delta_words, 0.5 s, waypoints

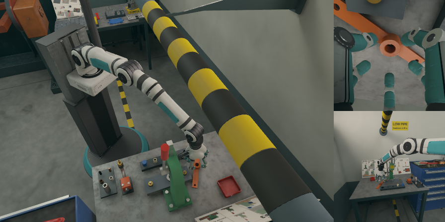R 133 1000 557, 12 99 -2, 47 -3 88, 66, tips 0 -41 147, 39 -13 147, 24 33 147, -24 33 147, -39 -13 147. Base. Camera 1065, -2 73 68, 100 3 0

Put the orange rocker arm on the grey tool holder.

R right 5 down 40 near 1 tipaway 0 open 1t500500500i500500501m500500500r500500500l501501500 B500500500
